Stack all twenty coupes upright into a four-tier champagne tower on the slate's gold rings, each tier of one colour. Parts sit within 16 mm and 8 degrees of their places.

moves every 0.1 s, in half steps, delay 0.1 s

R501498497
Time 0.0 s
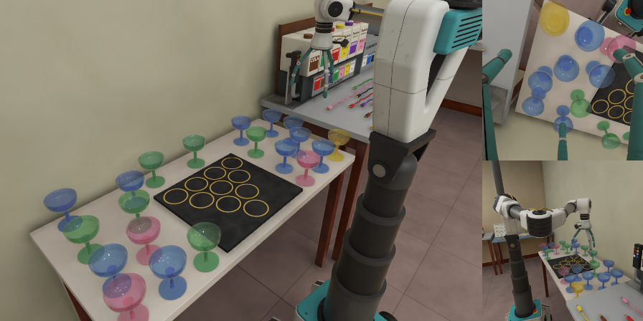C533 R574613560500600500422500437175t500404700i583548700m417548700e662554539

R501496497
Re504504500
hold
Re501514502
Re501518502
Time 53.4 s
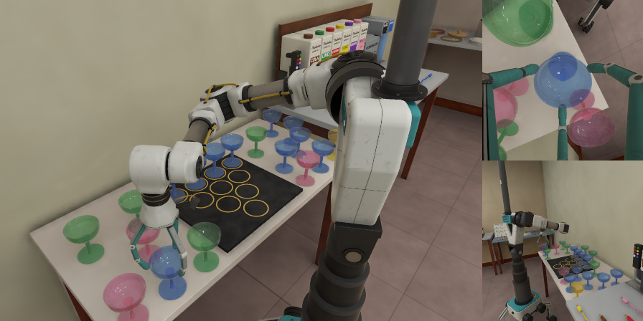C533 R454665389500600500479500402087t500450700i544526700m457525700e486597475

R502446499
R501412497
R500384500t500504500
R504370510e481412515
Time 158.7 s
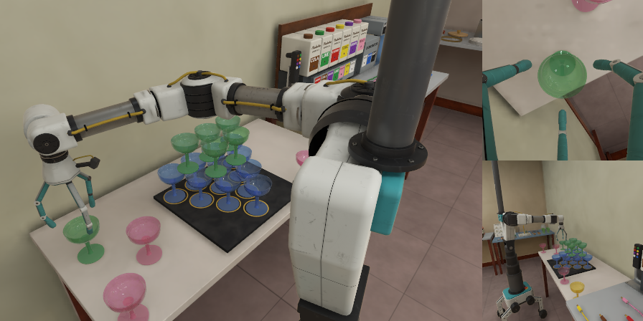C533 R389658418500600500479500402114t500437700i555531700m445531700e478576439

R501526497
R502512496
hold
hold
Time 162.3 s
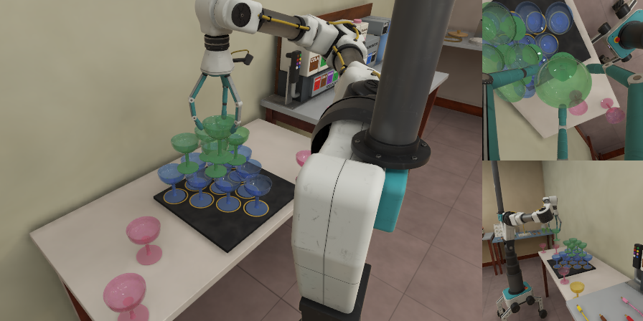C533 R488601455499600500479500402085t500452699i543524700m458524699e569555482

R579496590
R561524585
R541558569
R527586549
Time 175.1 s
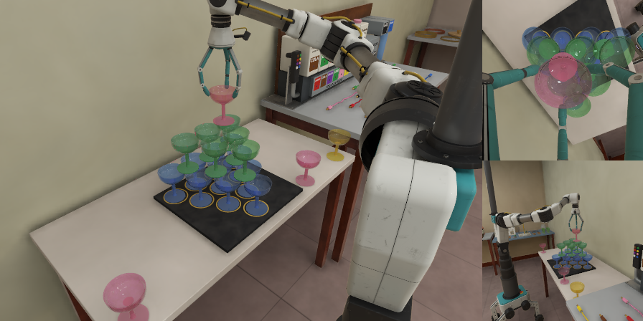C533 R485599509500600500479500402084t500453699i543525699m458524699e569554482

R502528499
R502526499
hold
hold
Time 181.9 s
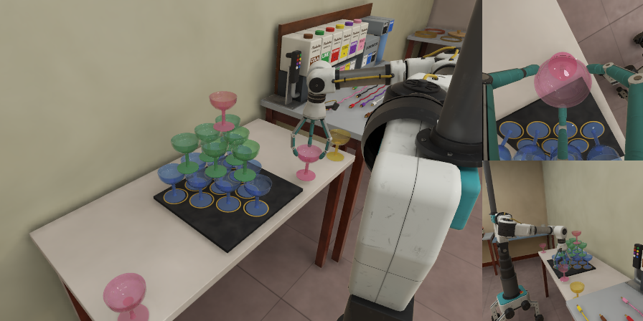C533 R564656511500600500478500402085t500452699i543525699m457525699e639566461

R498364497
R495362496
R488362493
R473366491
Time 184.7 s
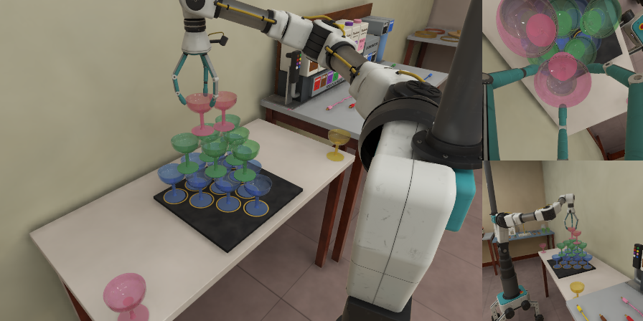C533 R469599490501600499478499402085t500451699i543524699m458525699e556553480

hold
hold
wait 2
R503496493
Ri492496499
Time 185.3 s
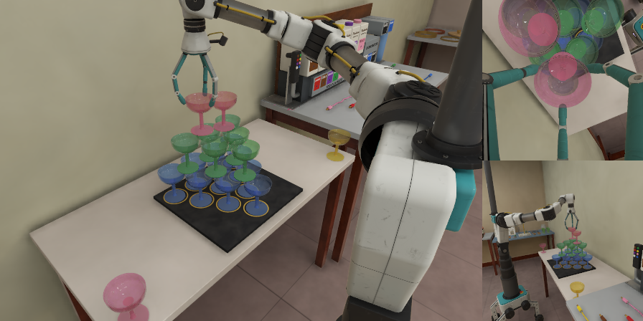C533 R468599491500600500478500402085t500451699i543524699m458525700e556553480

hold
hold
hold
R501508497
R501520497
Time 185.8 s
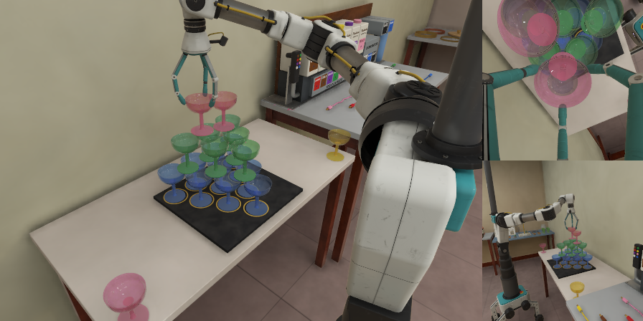C533 R468599491500600500478500402085t500451699i542525699m457525700e556553480

R501528497
R501526497
R501516497
hold
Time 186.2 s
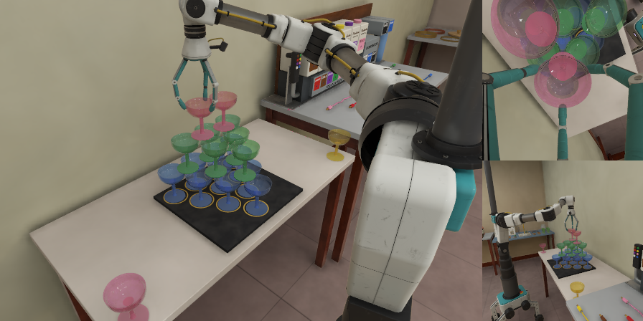C533 R468604491500600500478500402085t500451699i542525699m457525700e557555481

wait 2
R502498496t500504500i495496500m505497500
Rt500501500i498499500m502499500
Rt500499500i501500500m499500500
Rt500499500i501501500m499501500
R501494497t500498500i502501500m498501500
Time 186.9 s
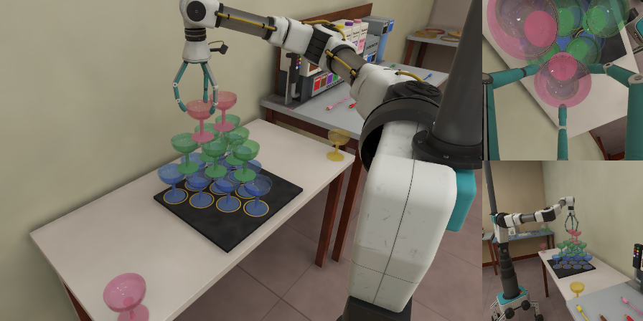C533 R468605491500600500478500402088t500450699i544525699m457525700e557556481

R501490497t500498500i502501500m498501500
R500474496t500494500i505503500m495503500
R500458493i504502500m496502500
R495440482
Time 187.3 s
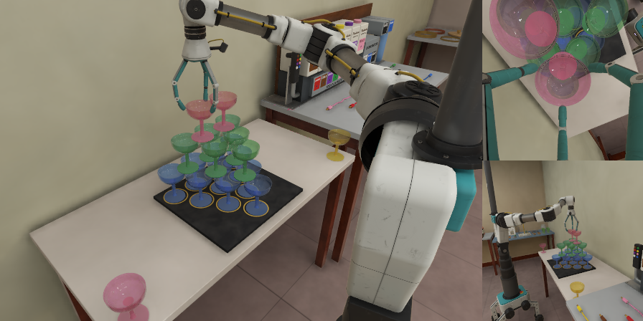C533 R468603491500600500478500402096t500446700i547528699m453527700e557555481

R490434466e486454490
R480448442e478454488
R470468419e475464487
R463498398
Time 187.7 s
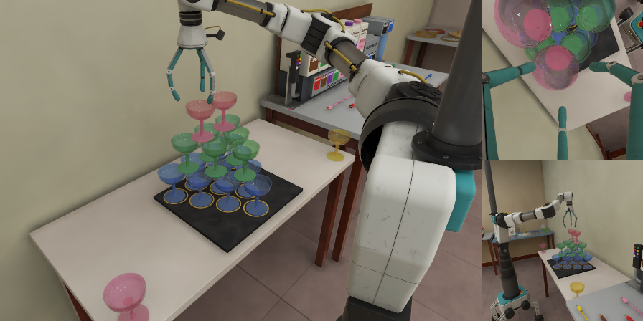C533 R466593485500600500478500402099t500444699i548528699m452528700e554549479

R460520385
R459538379
R460548378
R463554379e458512486
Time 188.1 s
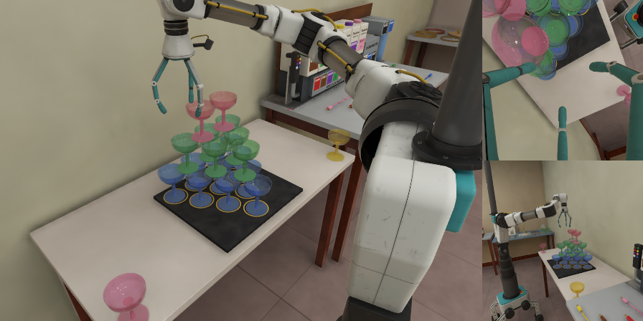C533 R459597466500600501478501402099t500444699i548528699m452528700e548548477

R464556380
R466556379
R467558381
R467558381
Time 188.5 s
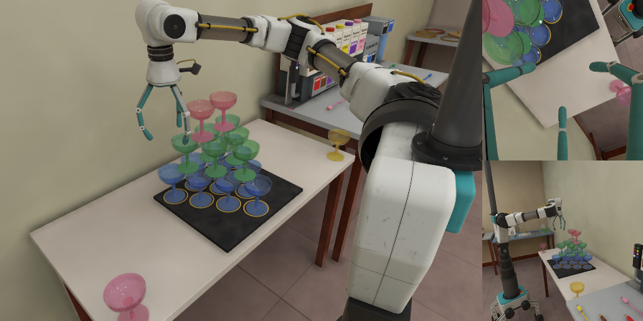C533 R452607445500600500478501402099t500444699i548528699m452528700e539550474

R467558381
R469556380e439522468
R470556379e440522465
R473556380e435520458
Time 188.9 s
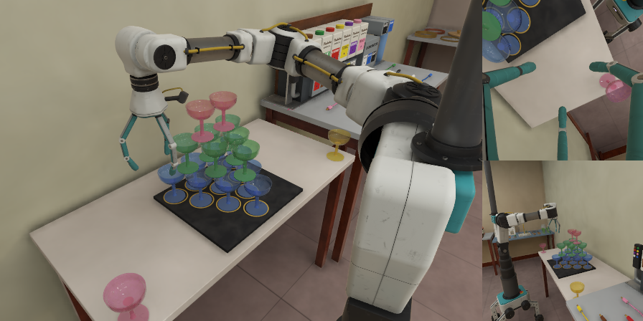C533 R446618425500600500478500402099t500444699i548528699m452528700e528554469

R475558379e436526455
R473556380e436528451
R475558379e434530445
R476558380e437530443
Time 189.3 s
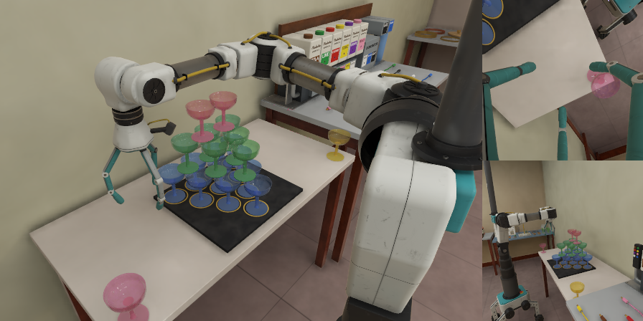C533 R441628405500600500478500402099t500444699i548528699m452528700e516557461

R478560379e436546436
R479562381e438554433
R481568384e445554433
R483568395
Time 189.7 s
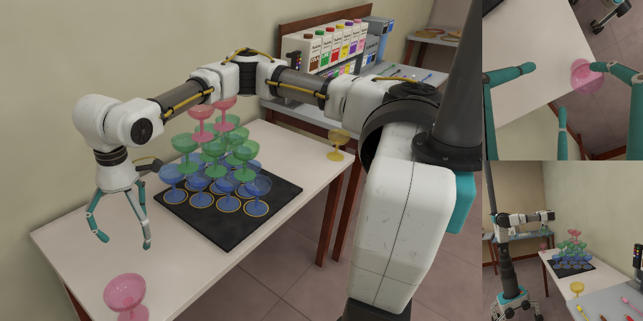C533 R437639384501600500478500402099t500444699i548528699m452528700e504564449

R488570406
R491564430
R495556456
R498536478
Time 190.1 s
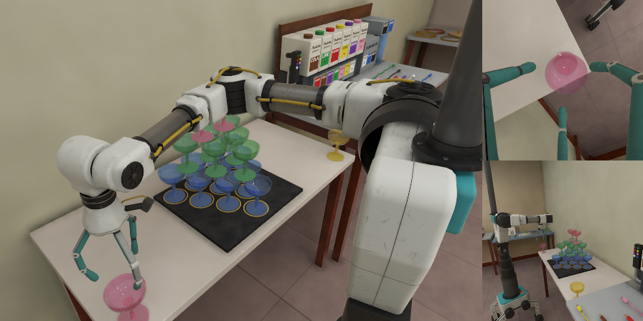C533 R434651369500600500478500402099t500444699i548528699m452528700e496572438

hold
hold
hold
hold
hold
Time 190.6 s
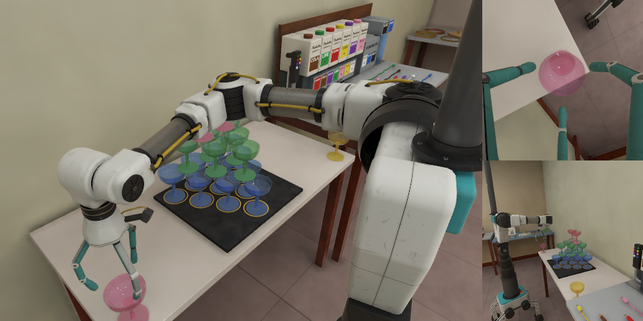C533 R434655367500600500478500402099t500444699i548528699m452528700e495575436

hold
R500500500
hold
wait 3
R501508497t500494500i505503500m495503500
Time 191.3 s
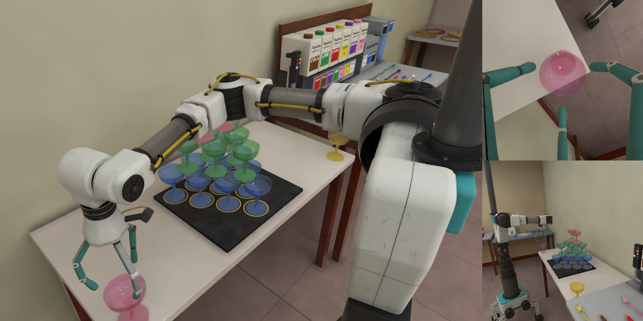C533 R434655368500600500478500402099t500444699i548528699m452528700e495575436

R501520497t500492500i507504500m493504500
R502532496
R501538497
R501538497
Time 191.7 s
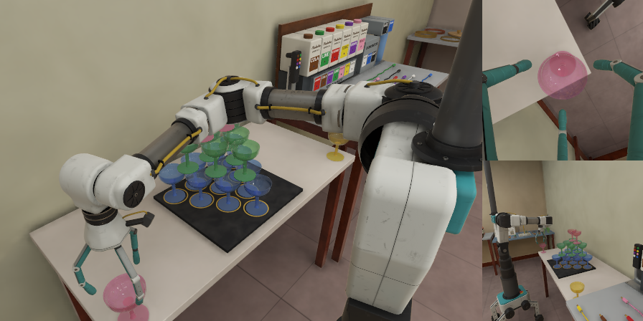C533 R434659368500600500478500402114t500436700i555532700m445531700e495577436

R501534497
R502522499
R502510499
hold
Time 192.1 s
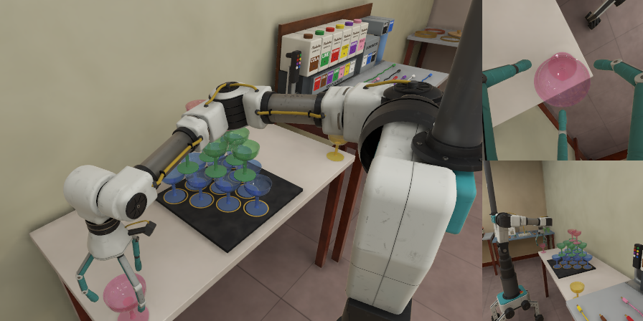C533 R434664368500600500478500402115t500436700i555532699m445531700e496580435

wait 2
R501500497t500503500i498498500m502499500
Rt500508500i493496500m507496500
R501502497t500512500i490494500m510494500
R501502497t500512500i489494500m510494500
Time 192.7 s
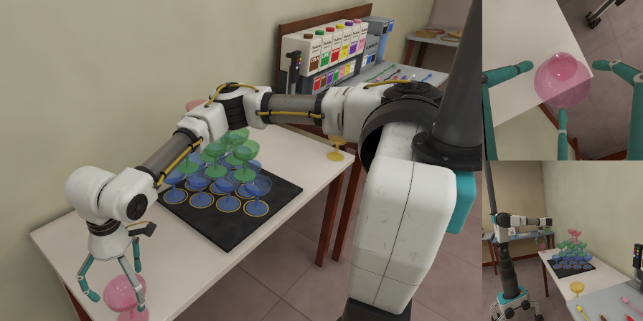C533 R434665368500600500478500402105t500442700i551529699m449529700e496581435

R501500497t500511500i490494500m510494500
R502494499t500504500i495497500m505497500
R503474501t500505499i493496499m507496499
R509454506e502468515
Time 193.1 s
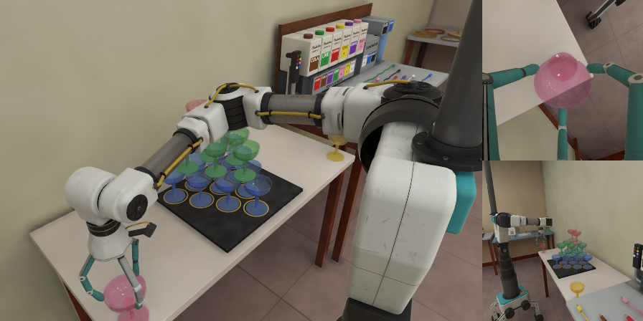C533 R434665368500600500478500402087t500450700i543525700m456525700e496581435

R523432525e516458537
R542424547
R558420570
R569422582
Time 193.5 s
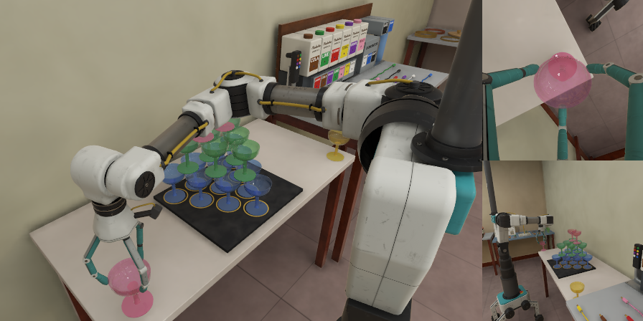C533 R437656372500600500478500402086t500451699i543525699m457525699e498575441

R574424590
R573426593
R571428597e585458581
R568430596e588458575
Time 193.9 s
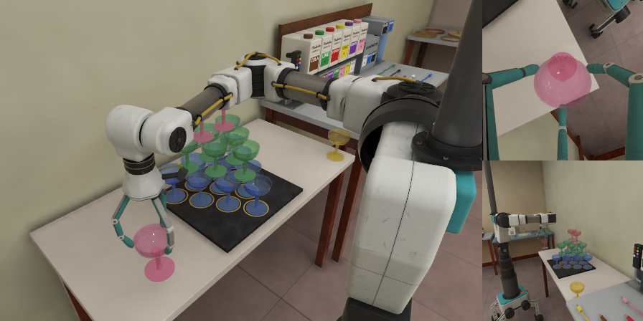C533 R451641389499600500478500402086t500451699i543525699m457525699e511568456

R567432597e596462572
R565430598e597466564
R562430601e601470559
R561430603e605472554
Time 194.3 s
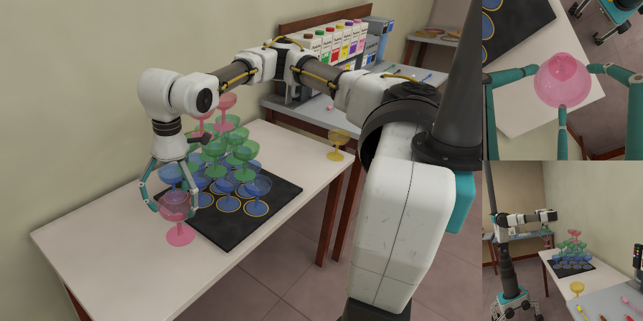C533 R463630407499600500478500402086t500451699i543525699m457525699e527562469

R558430603e606472547
R555430605e603472539
R552430604
R552430607
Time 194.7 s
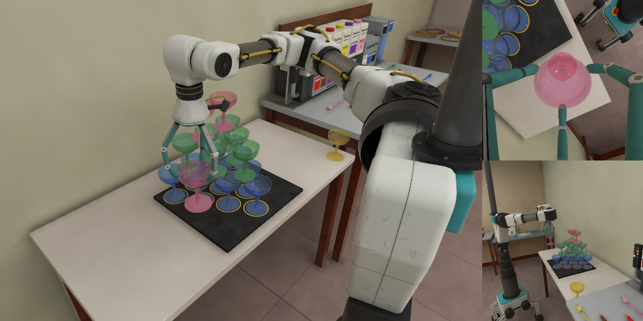C533 R473618425499600500479500402086t500451699i543525699m457525699e545556477

R548430609
R545430609
R544430610
R542430611e574488508
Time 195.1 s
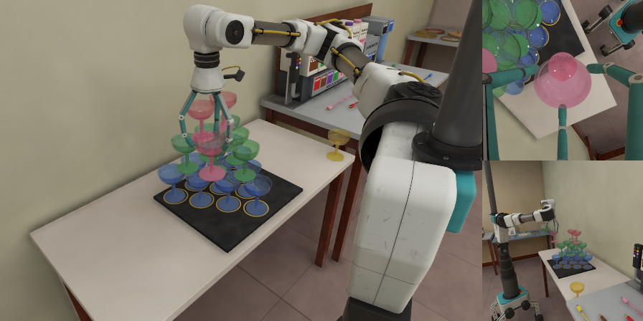C533 R481607445500600500478499402086t500451699i543525699m457525699e561554481

R540432612e563490505
R537436614e554494503
R535446615e546494502
R532460614
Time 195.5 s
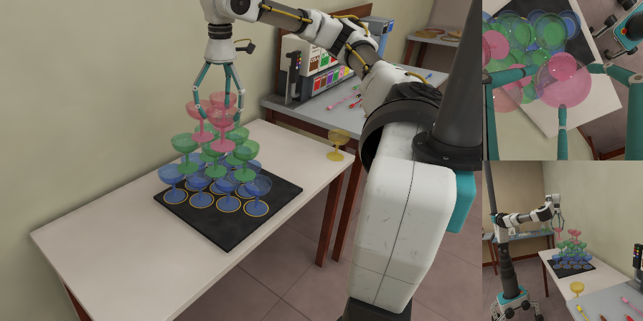C533 R488596465500600499479499402086t500451699i543525699m457525699e572552482

R527484602
R522506583
R514528555
R508540531
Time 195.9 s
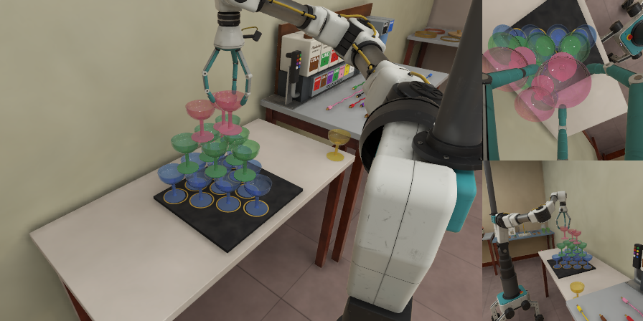C533 R492594483500600499479499402086t500451699i543525699m457525699e578552483

R505532511
hold
hold
hold
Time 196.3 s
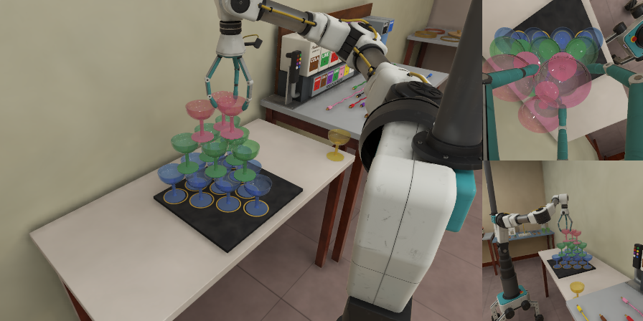C533 R493599486500600500479500402086t500451699i543525699m457525699e580555483

hold
hold
R500494496
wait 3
R501508494
R501520494
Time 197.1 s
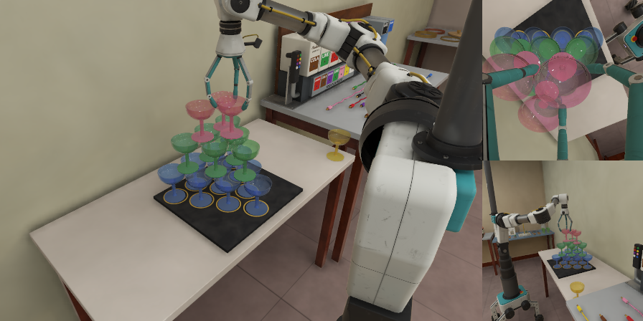C533 R493599486500600500478500402086t500451699i543525699m457525699e580555483

R501528494
R501526497
R501516497
hold
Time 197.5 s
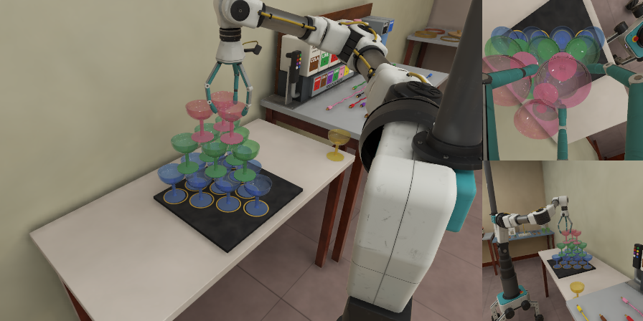C533 R493604485500600500478500402086t500451699i543525699m457525699e581556483

R502498496
hold
hold
R500498496t500503500i495497500m504497500
Rt500501500i498499500m501499500
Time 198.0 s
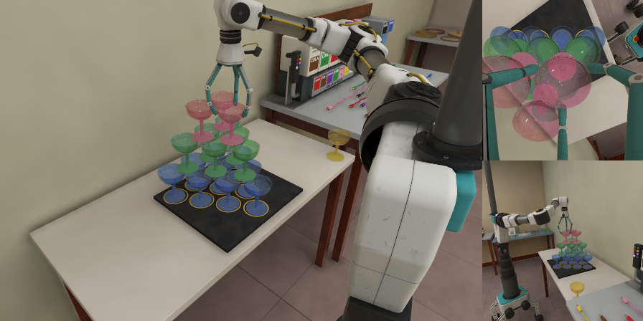C533 R493605485500600500478500402086t500451699i543525699m457525699e581557483

Rt500499500i501500500m499500500
Rt500499500i501501500m499501500
R502494496t500498500i502501500m498501500
R502490496t500498500i502501500m498502500
R503474498t500495500i504502500m496503500
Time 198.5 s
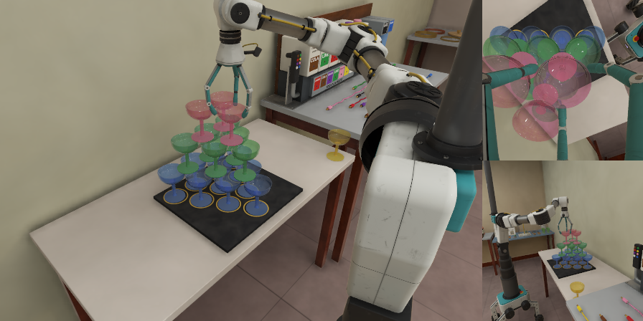C533 R493605485500600500478500402091t500449699i545526699m455526700e581557483

R504456500m497502500
R513440506
R527434513i501501500
R550448527500502500500
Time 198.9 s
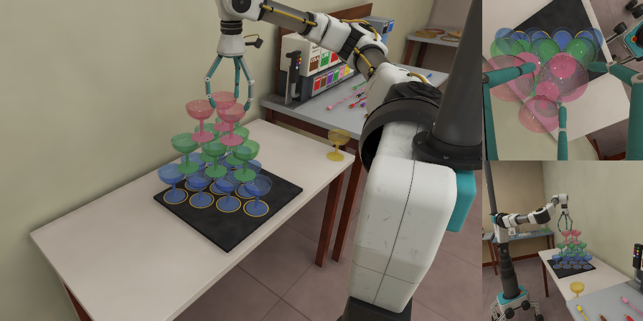C533 R494598486500600500478500402098t500444699i548527699m452528700e581555483

R572470542500504500500
R591502554500506500500
R602522560500508500500
R607540564500508500500
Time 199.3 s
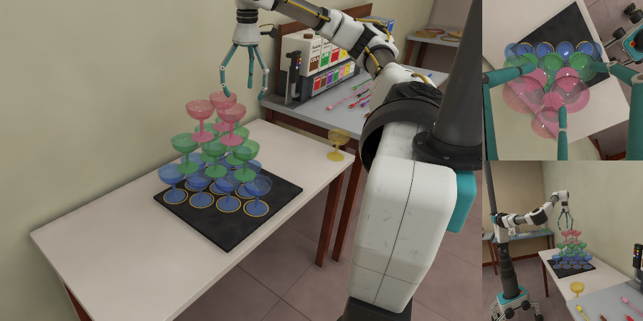C533 R506594494499600500476500403099t500444699i548528699m452528700e589556482

R606550563502508499500
R605556561502508499500
R605558561502508499500
R604558562500510500500
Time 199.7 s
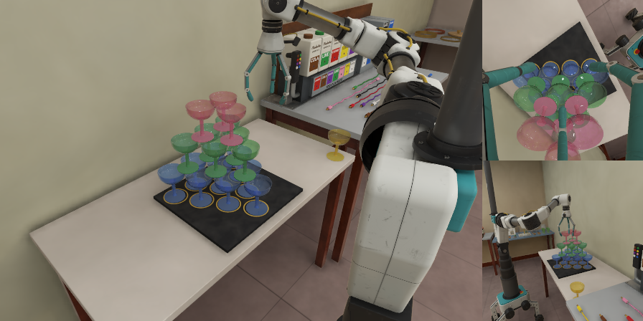C533 R525603505500600500471500404099t500444699i548528699m452528700e606560479

R604558562500510500500
R602558560500510500500
R604558562502510499500
R605558561502510499500
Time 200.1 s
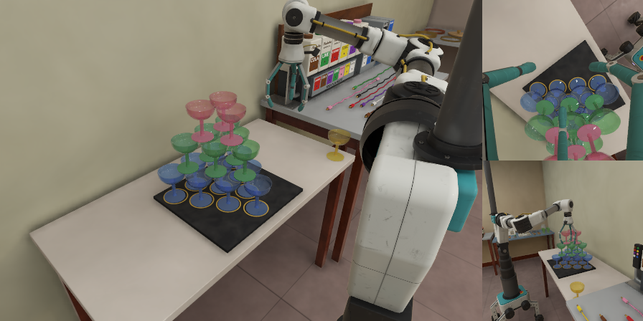C533 R543614517499600499466499406099t500444699i548528699m452528700e620563474

R605560561502508499500
R604558562502508499500
R604560562502508499500e537516479
R604558562502508499500e529518482
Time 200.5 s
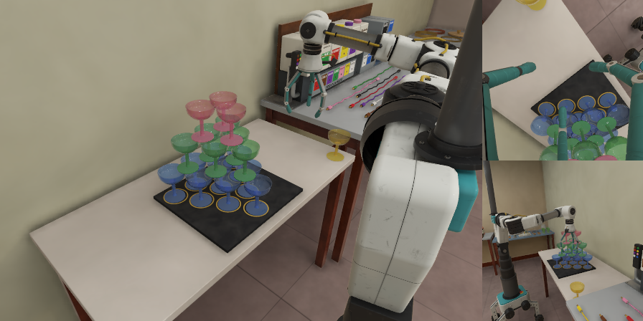C533 R561625528500600500461500408099t500444699i548528699m452528700e629563468

R602558560501508502500
R602558560500508500500
R602560560502508499500
R602560560502506499500
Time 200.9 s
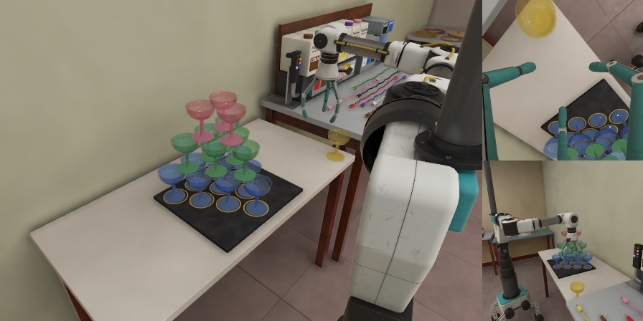C533 R579635539500600499456499410099t500444699i548528699m452528700e634566465

R602562560
R596560558
R585560552
R565554539
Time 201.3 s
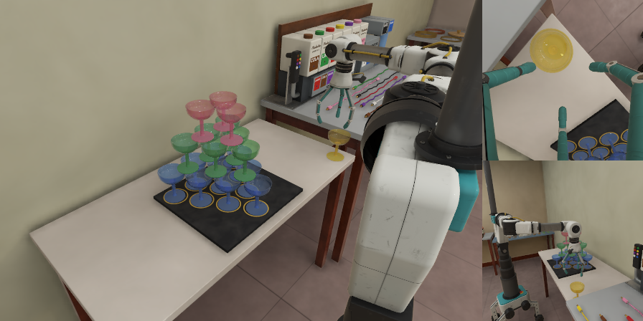C533 R596647550500600499455499411099t500444699i548528699m452528700e634565465

R548544527
R526528512
hold
hold
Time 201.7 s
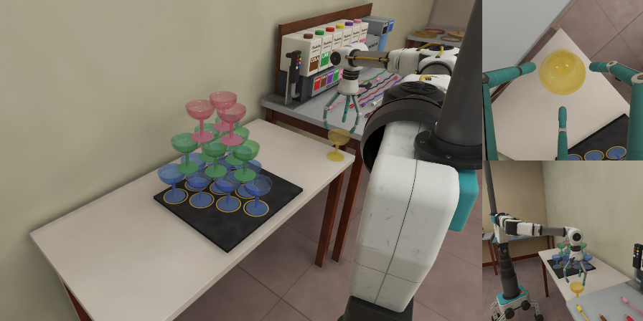C533 R604655555500600499455499411099t500444699i548528699m452528700e632565467

hold
R500506496t500498500i502501500m498501500
R500518496t500492500i507504500m493504500
R500530496
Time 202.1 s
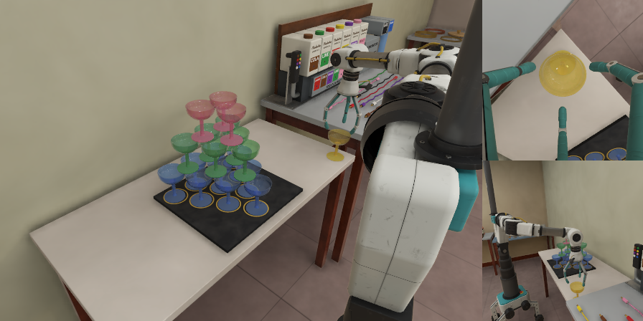C533 R604656555500600500455500411101t500443699i549528699m451528700e632565467

R500538496
R500538496
R500532496
R500520496
